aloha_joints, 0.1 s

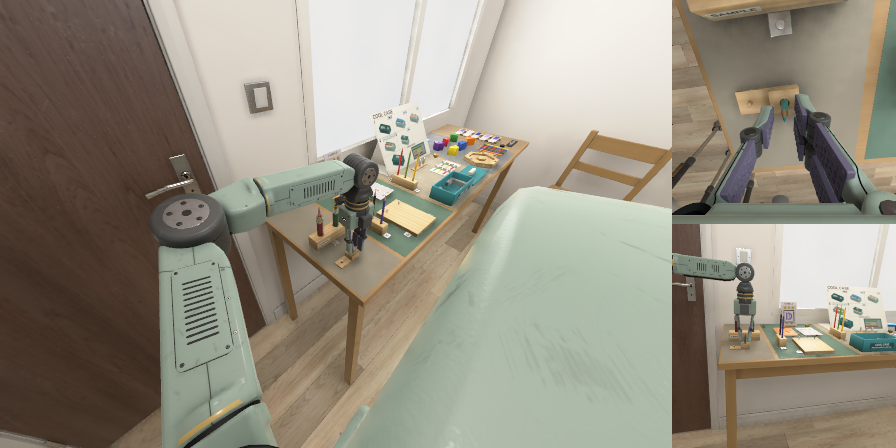R joints 14 104 93 90 76 87 -92, 509 -477 55, 0 1 -100, -19 -98 -1, 22. Torso joints 611. Base. Camera 213 -64 552, 52 -58 -63, -75 -67 0
[0.247, 1.810, 1.630, 1.568, 1.333, 1.520, -1.607, 0.18, 0.611, 0.000, 0.000, 0.000]

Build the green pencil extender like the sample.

[0.246, 1.808, 1.632, 1.570, 1.336, 1.516, -1.608, 0.18, 0.611, 0.000, 0.000, 0.000]
